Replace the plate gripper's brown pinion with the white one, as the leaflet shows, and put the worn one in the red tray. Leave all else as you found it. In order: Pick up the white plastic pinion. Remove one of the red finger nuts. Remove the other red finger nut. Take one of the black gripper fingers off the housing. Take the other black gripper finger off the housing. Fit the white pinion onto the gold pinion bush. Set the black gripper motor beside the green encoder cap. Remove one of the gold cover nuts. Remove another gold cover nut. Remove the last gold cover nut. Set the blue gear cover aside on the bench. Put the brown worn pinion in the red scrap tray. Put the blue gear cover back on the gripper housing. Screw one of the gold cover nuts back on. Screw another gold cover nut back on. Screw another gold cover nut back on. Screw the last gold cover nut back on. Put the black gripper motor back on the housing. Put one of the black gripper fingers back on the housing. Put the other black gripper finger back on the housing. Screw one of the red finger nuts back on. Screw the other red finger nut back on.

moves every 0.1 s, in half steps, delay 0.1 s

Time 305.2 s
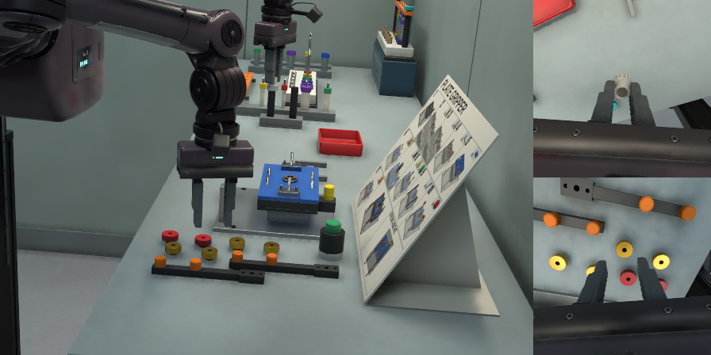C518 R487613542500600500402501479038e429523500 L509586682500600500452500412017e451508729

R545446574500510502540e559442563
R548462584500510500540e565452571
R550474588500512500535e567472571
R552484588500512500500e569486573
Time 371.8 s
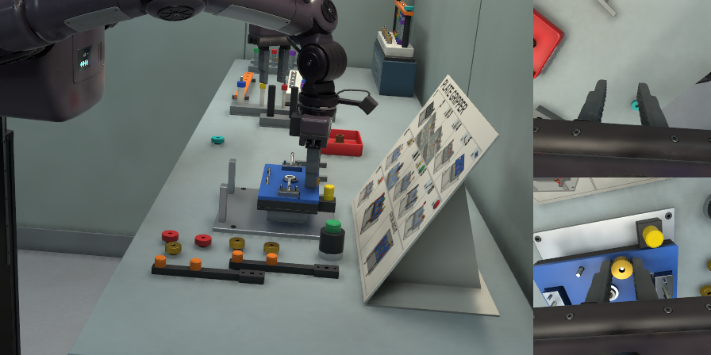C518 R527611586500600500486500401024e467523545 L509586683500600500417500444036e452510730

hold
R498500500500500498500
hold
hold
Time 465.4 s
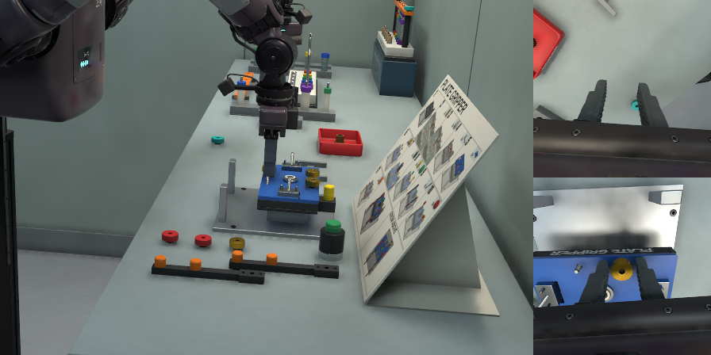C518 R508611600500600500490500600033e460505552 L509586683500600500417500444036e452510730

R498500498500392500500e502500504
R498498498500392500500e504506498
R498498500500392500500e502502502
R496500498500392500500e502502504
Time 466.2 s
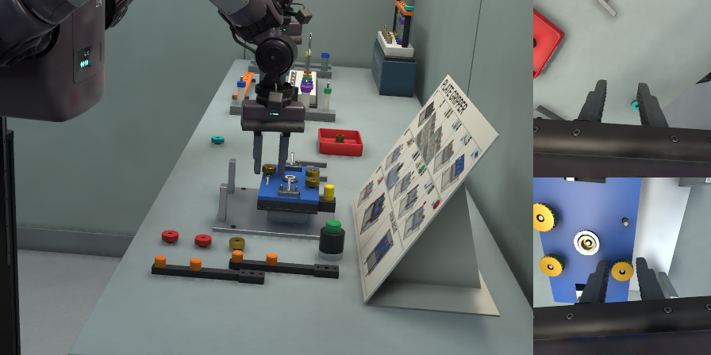C518 R508611600500600500402500480033e459505552 L509586683500600500417500444036e452510730

R498500500500392500500
R496498498500420500500
R496496498500464500500
R498498498
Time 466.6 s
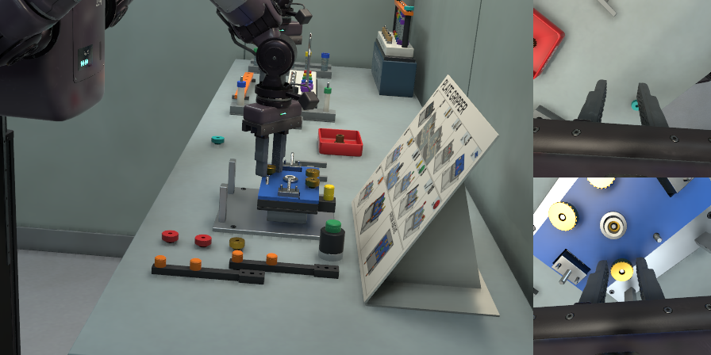C518 R508611600500600500435500424033e458502555 L509586683500600500417500444036e452510730

hold
hold
hold
R498498500500500500467
hold
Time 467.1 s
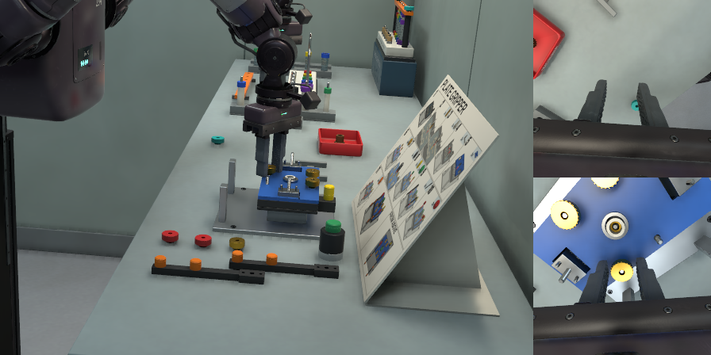C518 R508611600500600500436500423033e458501555 L509586683500600500417500444036e452510730

hold
hold
hold
hold
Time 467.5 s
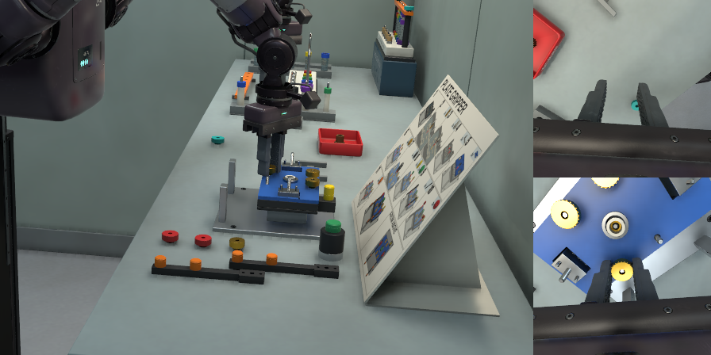C518 R508611600500600500436500423024e458502555 L509586683500600500417500444036e452510730

R498498498502512498500
R498498500502552498500
R498498500500590500500
R498498500500606500500
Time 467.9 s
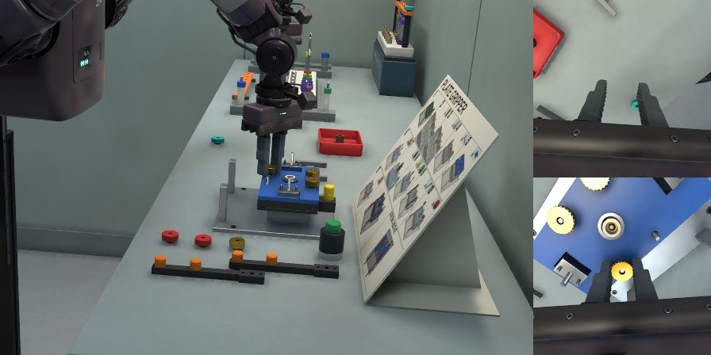C518 R508611600500600500424500435023e458503554 L509586683500600500417500444036e452510730

R498498500502610500500
R498498500502610500500
R498498500500608500500
R498498500500608500500
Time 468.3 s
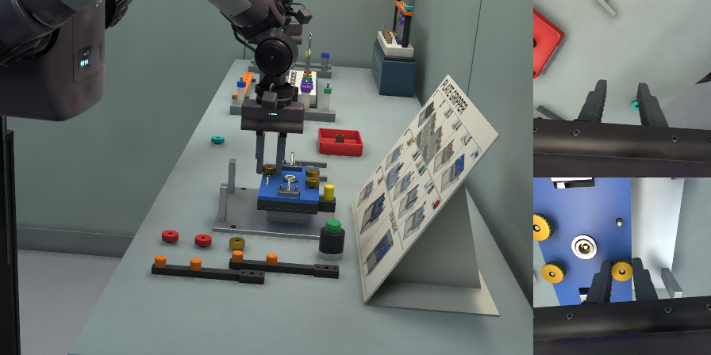C518 R508611600500600500401500512023e461509549 L509586683500600500417500444036e452510730

R498498500502610500500
R498498500502610500500e509526489
R498498500500608500500
R498498498500608500500
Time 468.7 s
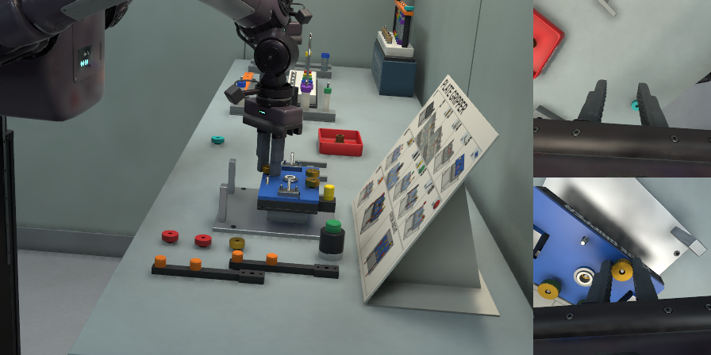C518 R508611600500600500442500582023e464515545 L509586683500600500417500444036e452510730

R500498498500610500500e508524495
R500498498500610500500e504508500
R500498498500608498500e502502502
R500498498500608500500e502502504
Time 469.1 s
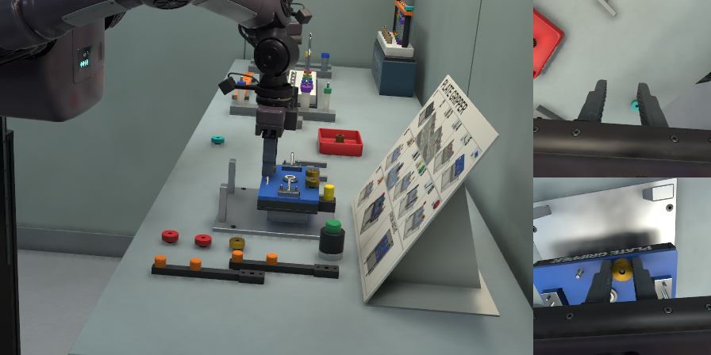C518 R508611600500600500522500598023e465519543 L509586683500600500417500444036e452510730

R498498498500610500500e502502502
R498498498500610500500e500498502
R498498498500608500500e500496506
R498498498500608500500e502502504
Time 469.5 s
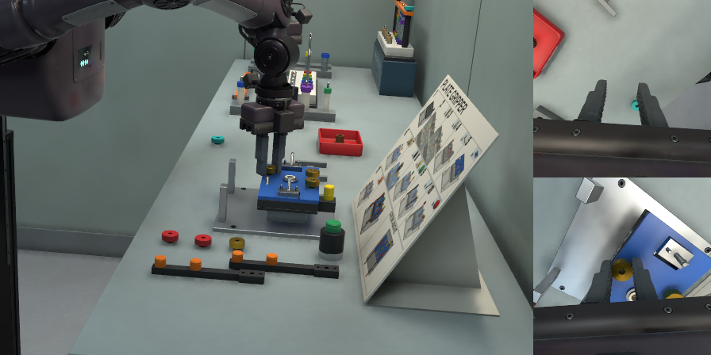C518 R508611600500600500587500549023e465519543 L509586683500600500417500444036e452510730

R498500498500608500500e502502504
R498500498500610500500e502502502
R498500498500610500500e502502502
R498500498500608500500e502502502
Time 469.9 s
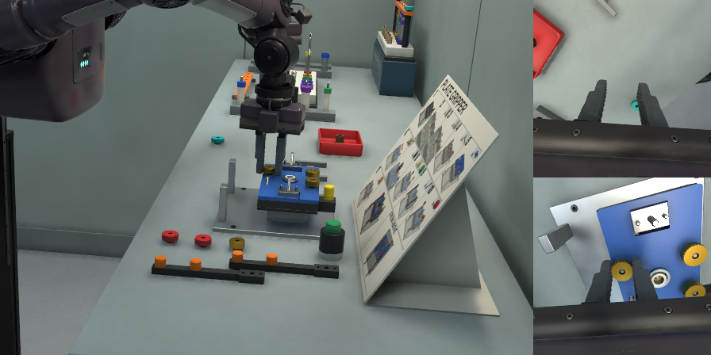C518 R508611600500600500595500468023e465519543 L509586683500600500417500444036e452510730

R498500498500608500500e502498506
R498500498500608500500
R498500498500598500500e506518496
R496500498500558500500
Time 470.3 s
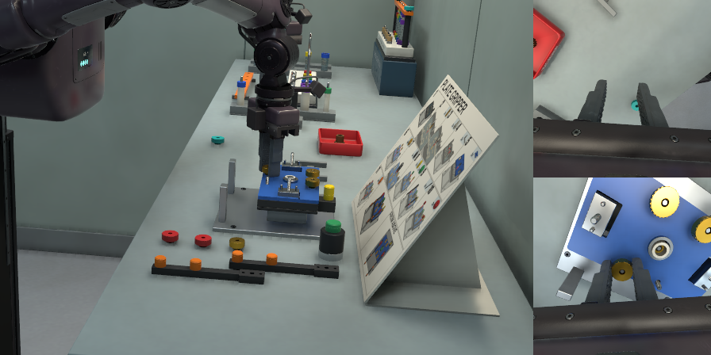C518 R508611600500600500541500409023e465520543 L509586683500600500417500444036e452510730

hold
R496500498500502500500
hold
R496500498500500500514
R496500498500500500510
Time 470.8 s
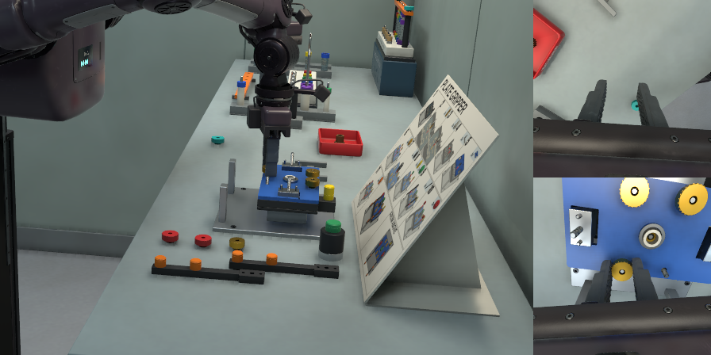C518 R508611600500600500516500401023e465521542 L509586683500600500417500444036e452510730

hold
hold
R498498498
hold
R498498500500490500500
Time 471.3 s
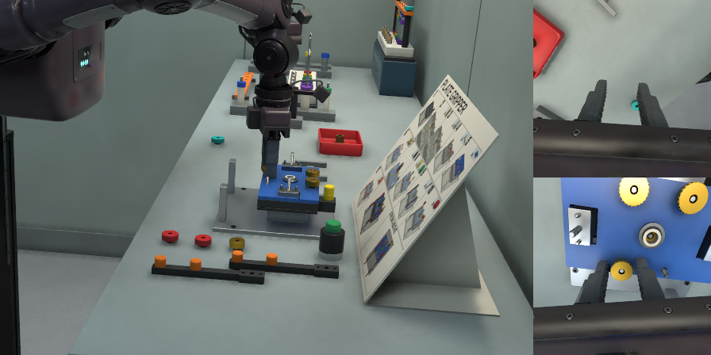C518 R508612600500600500516500401033e465521542 L509586683500600500417500444036e452510730

R498498500500450500500
R498498498500410500500e495480512
R498498498500394500500
R498498500500392500500e493474516
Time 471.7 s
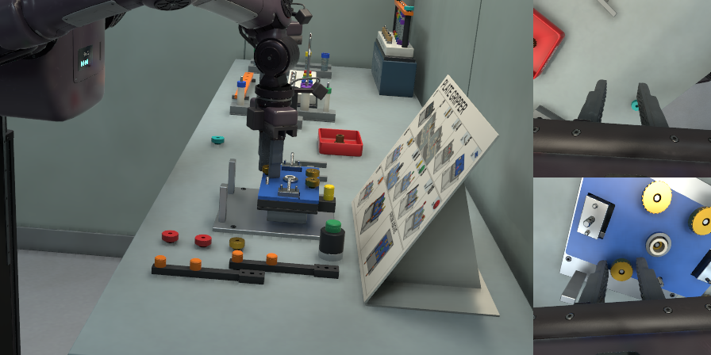C518 R508612600500600500550500414033e465519543 L509586683500600500417500444036e452510730

R496498500500390500500
R496498498500390500500e493474517
R498500498500392500500
R498498498500392498500e491474519
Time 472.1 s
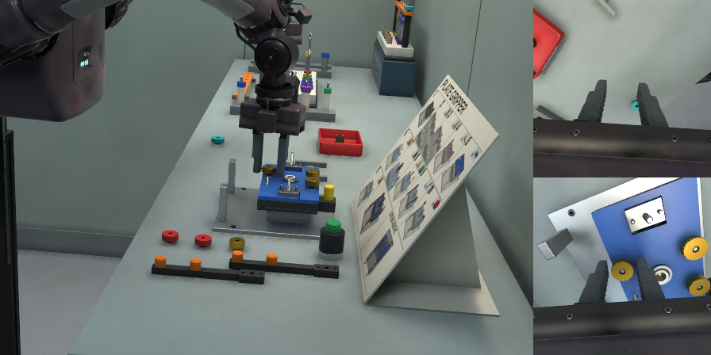C518 R508611600500600500598500480033e463513547 L509586683500600500417500444036e452510730

R498498498502392498500
R496498500500390500500e490474523
R498498498500392500500e495484520
R498498498500392500500
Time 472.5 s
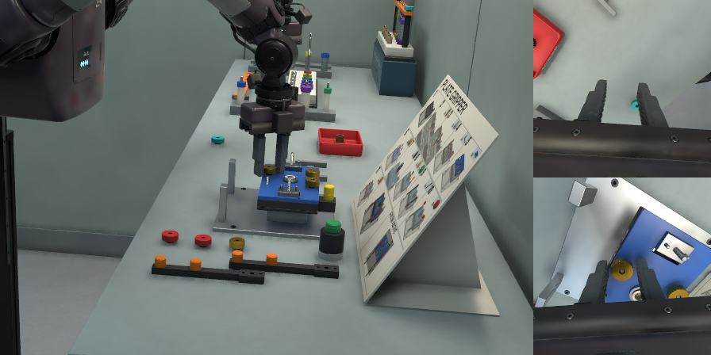C518 R508612600500600500581500559033e460507551 L509586683500600500417500444036e452510730

R498500498500392500500e500498506
R498498498500392498500e504508498
R498498500500390498500e504508498
R496500498500390500500e504502502
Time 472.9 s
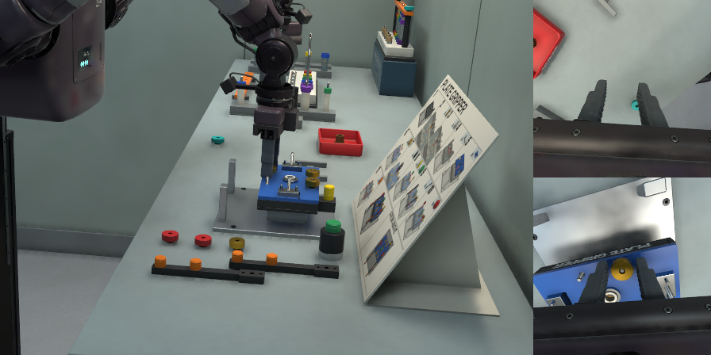C518 R509611600500600500511500599033e460505552 L509586683500600500417500444036e452510730

R496500498500392500500e504502504
R498498498500392500500e502502504
R498498498500392500500e502504504
R498498500500392500500e504506500
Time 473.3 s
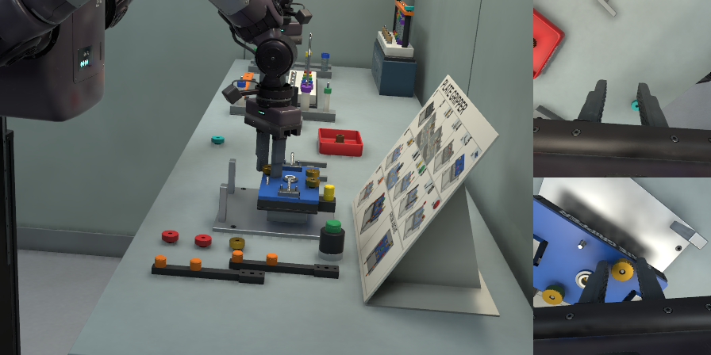C518 R508611600500600500434500575033e460505552 L509586683500600500417500444036e452510730

R496500500500390500500e504502504
R498500498500390500500e502500506
R498498498500392500500e502502502
R498498498500402500500e502504500
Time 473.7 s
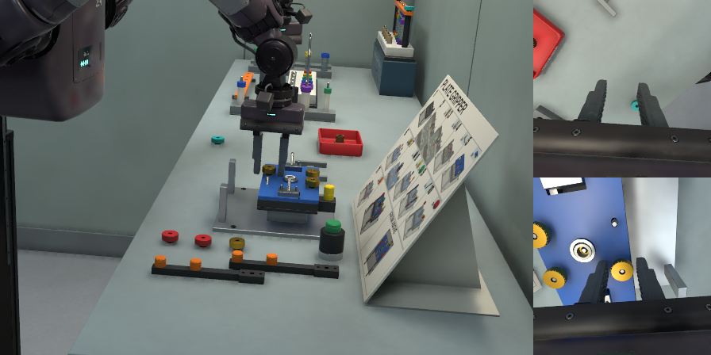C518 R508612600500600500400500501033e460505552 L509586683500600500417500444036e452510730

R496498498500442500500
R496500498500482500500
hold
R498498500
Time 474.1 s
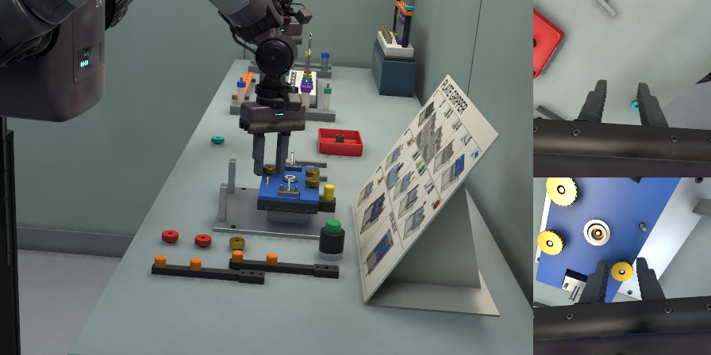C518 R508611600500600500410500456033e459505552 L509586683500600500417500444036e452510730

R498498500500500500467
hold
hold
hold
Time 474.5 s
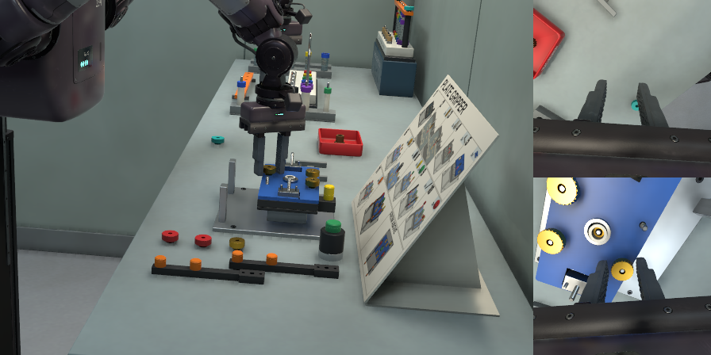C518 R508611600500600500410500456026e460505552 L509586683500600500417500444036e452510730

hold
hold
R498498498500512498500
R498498498500552498500
R498498498502590500500
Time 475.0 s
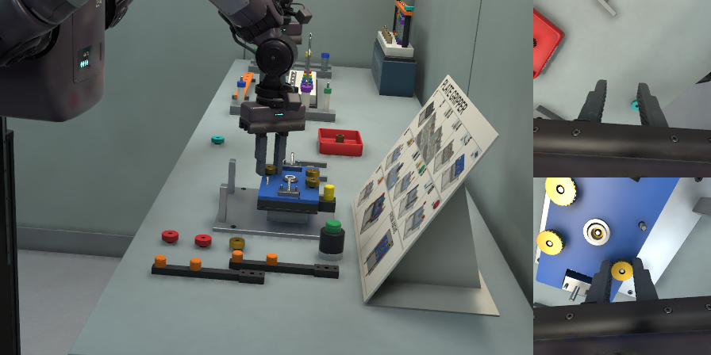C518 R508611600500600500409500459024e460505552 L509586683500600500417500444036e452510730

R498498498502606500500
R498498498500608500500
R498498498500608500500
R498498498500610500500
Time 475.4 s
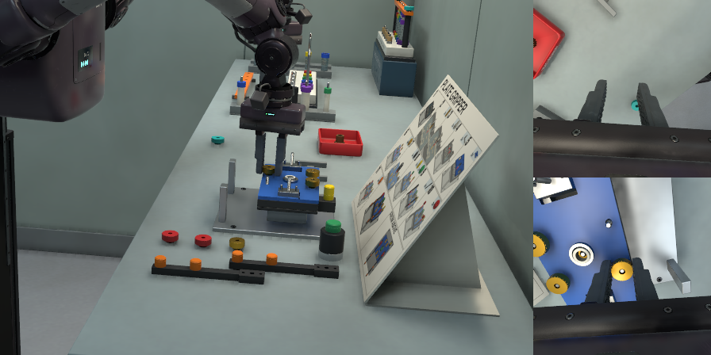C518 R508612600500600500405500532024e462511547 L509586683500600500417500444036e452510730

R498498498500610500500
R498498498500608500500
R498498498500608500500e509524493
R498498498500610500500e504508500
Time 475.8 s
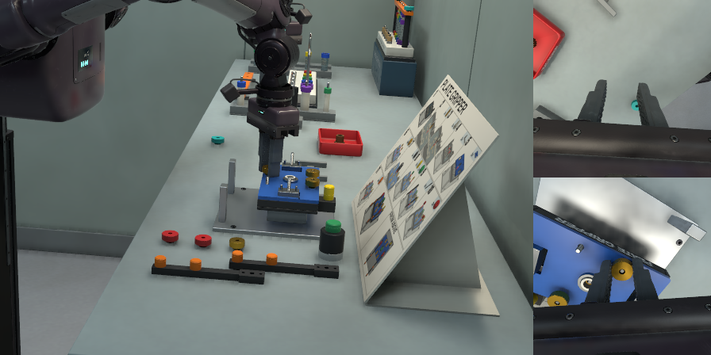C518 R508612600500600500460500592024e464518544 L509586683500600500417500444036e452510730

R498498498500610500500e502504502
R498498498500608500500e502502504
R498498498500608500500e502504502
R498498498500610500500e502500504
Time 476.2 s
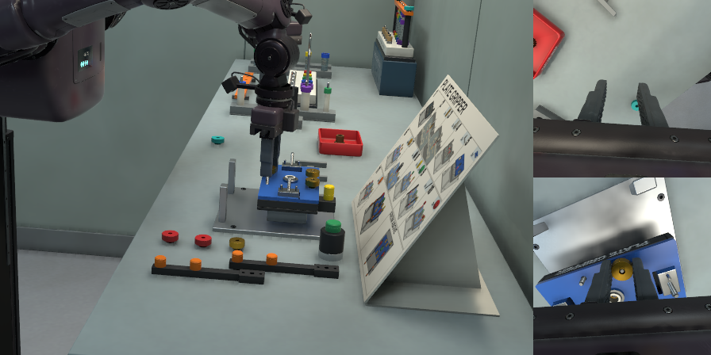C518 R508612600500600500542500591024e465519543 L509586683500600500417500444036e452510730

R498498498500610500500e504504504
R498498498500604500500e502496506
R498498498500592500500
R498498498500580500500e502506502
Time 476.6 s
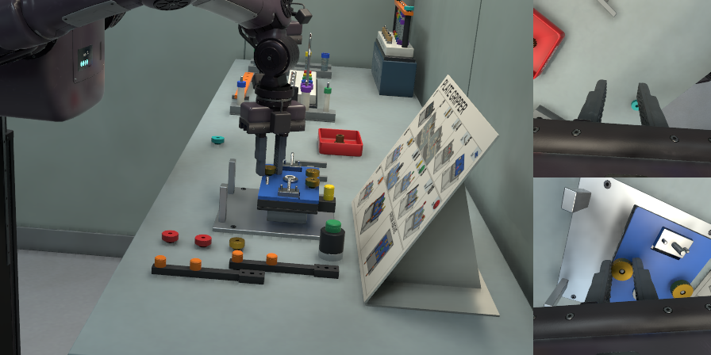C518 R508612600500600500595500531024e465519543 L509586683500600500417500444036e452510730

R498498498500574500500e500496506
R498498498500572500500
R498498498500574500500e504506502
R498498498500570500500e500494506
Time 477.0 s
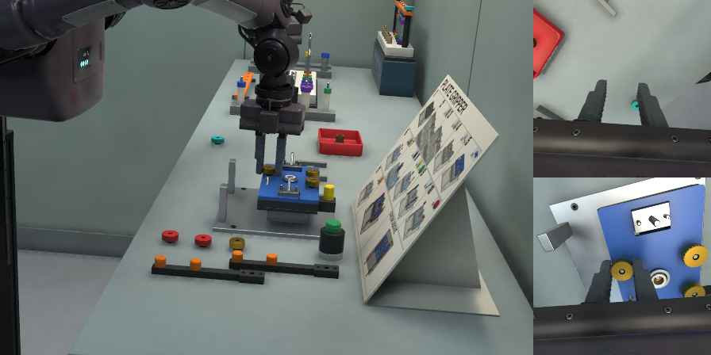C518 R508612600500600500597500474024e465520543 L509586683500600500417500444036e452510730

R498498500500550500500
R498498500500534500500
R498498498500528498500
R498498498500526498500
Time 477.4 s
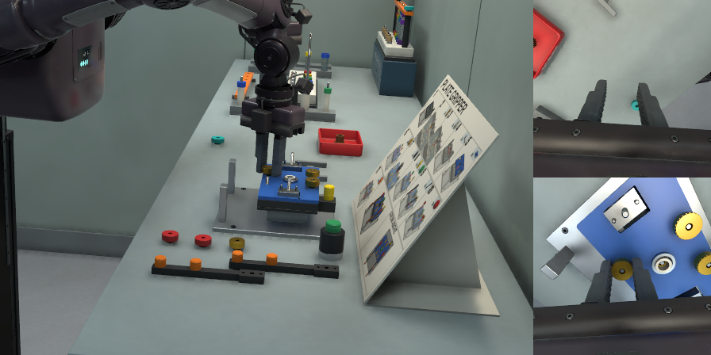C518 R508612600500600500579500439023e465519543 L509586683500600500417500444036e452510730

R498498498500526500500e500496504
R498498498500494500500e502500504
hold
hold
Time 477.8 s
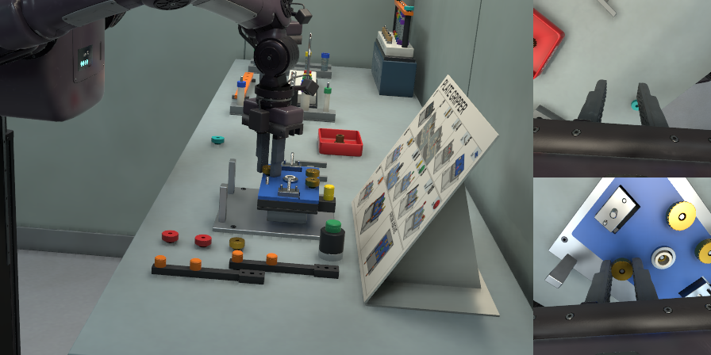C518 R508612600500600500573500432024e465520543 L509586683500600500417500444036e452510730

hold
hold
R496498498500498500515
R496498498500498500513
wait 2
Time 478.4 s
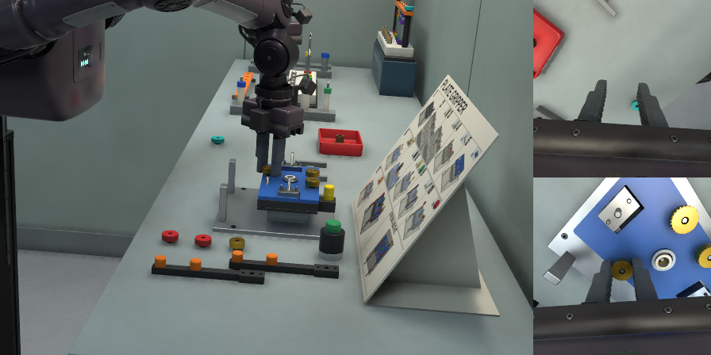C518 R508612600500600500575500434029e465520543 L509586683500600500417500444036e452510730

R498492500500492500500
R498470498500472500500e487462513
R495454488500448500500e475446506
R485458457500426500500e468454478
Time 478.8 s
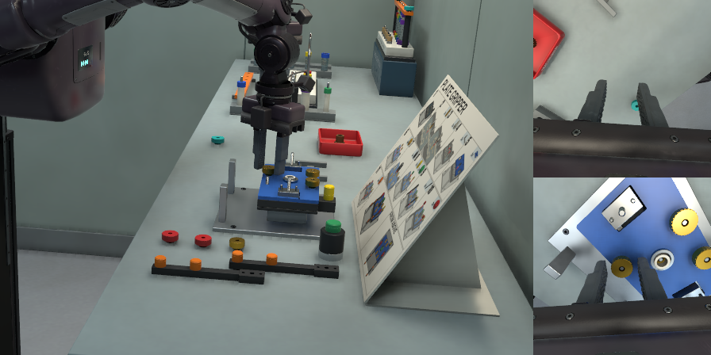C518 R508609600500600500581500442036e464516544 L509586682500600500417500444036e452510730

R478474424500414500500e464472447
R477490408500410500500
R477500404500408500500
R477504408500406500500
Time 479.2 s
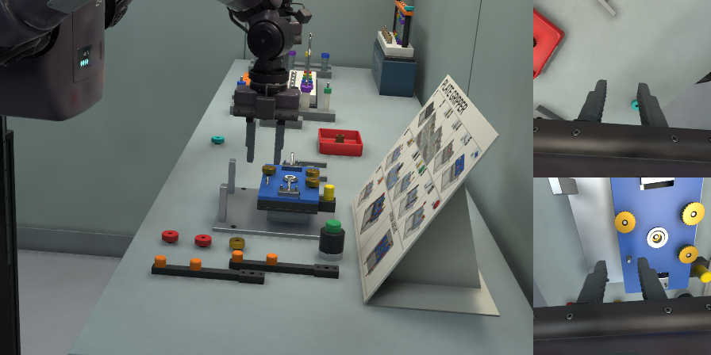C518 R505603586500600500600500500036e455509534 L509586682500600500417500444036e452510730

R475508410500408500500e458502443
R475518410500408500500e462518441
R476530414500408500500e468534439
R478544420498408500500e478544446
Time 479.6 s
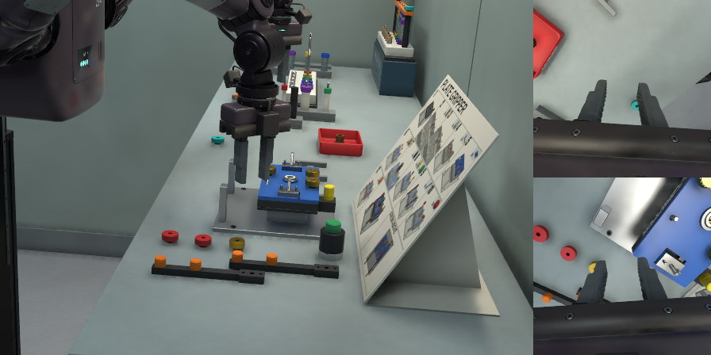C518 R500605566500600501576499565036e446509520 L509586683500600500417500444036e452510730

R483558435498408500500e487546459
R489564459500406500500e500550472
R494556479500418500500e507544483
R494530494498454498500e507528492
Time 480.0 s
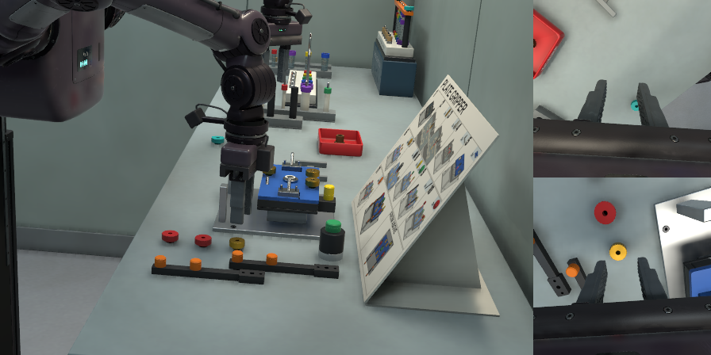C518 R497617552500600501515499599036e442519510 L509586682500600500417500444036e452510730

Re504508500
hold
hold
R498516500
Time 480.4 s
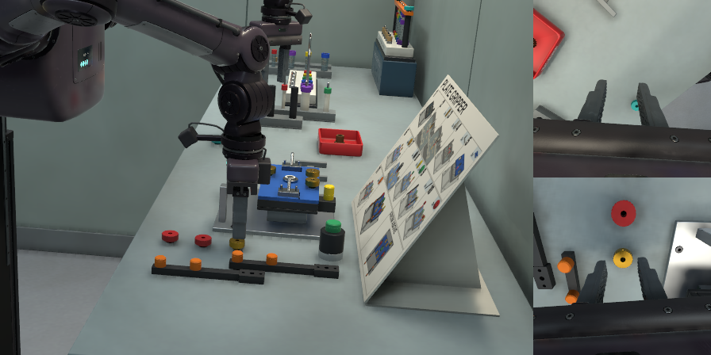C518 R497621551501600500495500600036e442522509 L509586682500600500417500444036e452510730

R496532500e512526499
R496530500502502502500e510530497
R496522500e508524499
R496510502
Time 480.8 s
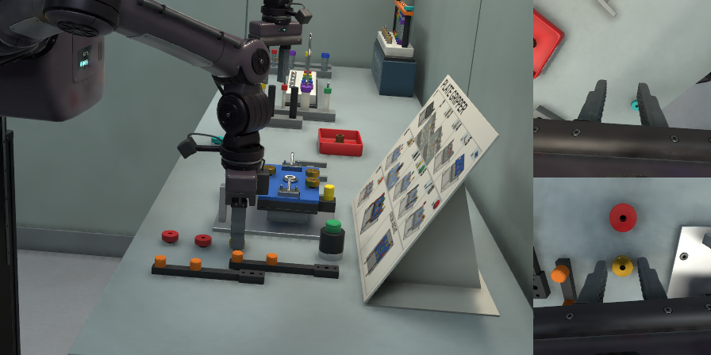C518 R496626551500600500496500600036e444526508 L509586682500600500417500444036e452510730

R496502502
hold
hold
R498500500500500500464
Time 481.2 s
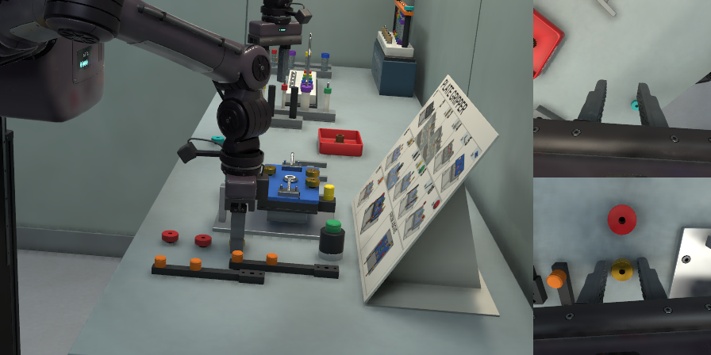C518 R496628551500600501496499600036e444527508 L509586682500600500417500444036e452510730

hold
hold
hold
hold
hold
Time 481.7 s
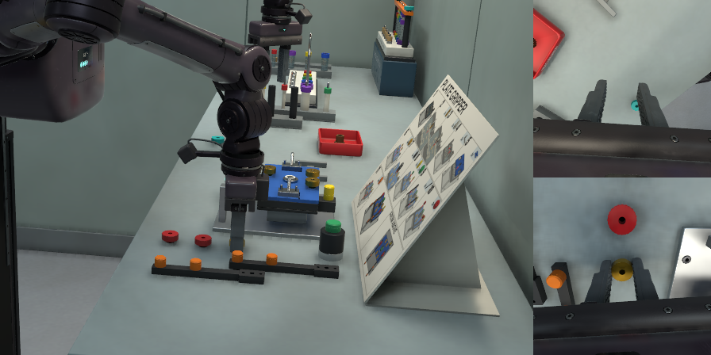C518 R496628551499600501496499600024e444528508 L509586682500600500417500444036e452510730

R498494500500496498500
R498472500500472498500
R500446502498446500500
R501428510498424500500
R504424522500408500500
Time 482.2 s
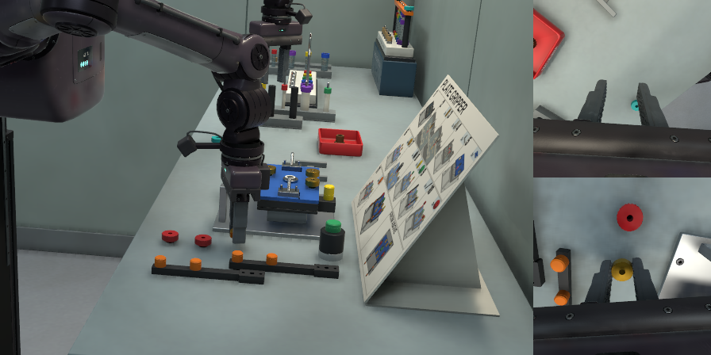C518 R496622551500600500475500597024e442524508 L509586682500600500417500444036e452510730

R509430539500402502500e512452533
R516440553500400502500e523452546
R521454564500400500500e530458554
R523468572500400500500
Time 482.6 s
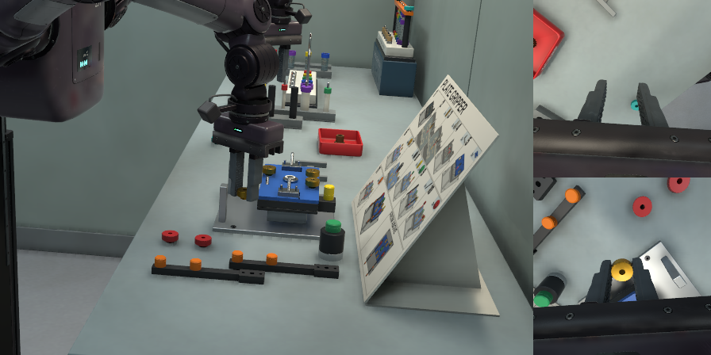C518 R499607559500600500416500555024e444514515 L509586682500600500417500444036e452510730

R522482576500400500500
R522492578502400500500
R523500574502400500500
R519506566500404498500
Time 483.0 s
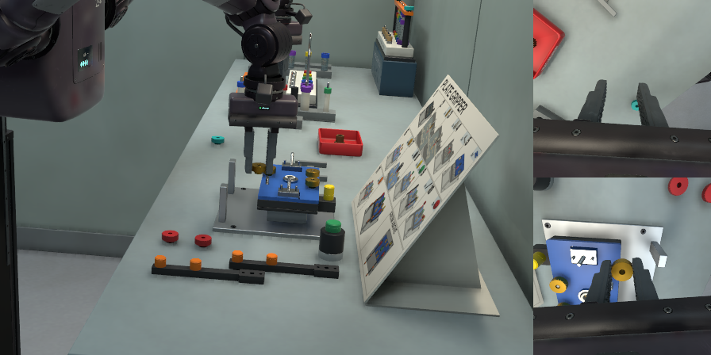C518 R504603576500600500402500481024e451508528 L509586683500600500417500444036e452510730

R513516543500424498500e522492550
R506522523500448500500
R499514508502474500500
hold
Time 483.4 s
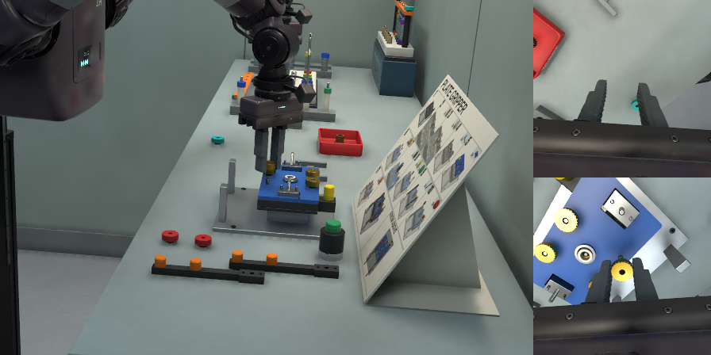C518 R508606587500600499428499430024e456506539 L509586683500600500417500444036e452510730

hold
R498498498
R498500500
R498504500
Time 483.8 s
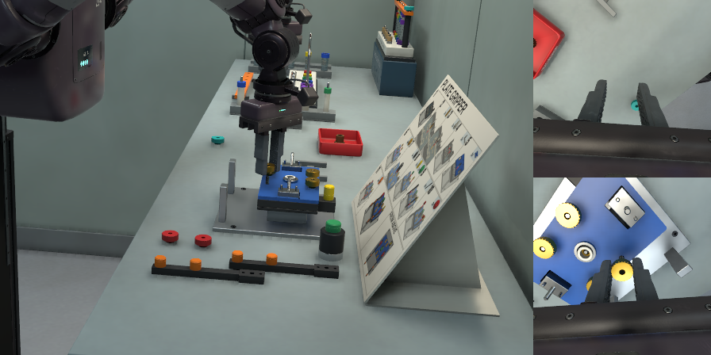C518 R508607587500600500431500428024e456506539 L509586682500600500417500444036e452510730

R498508498
R498510496
R498508498
R498508498
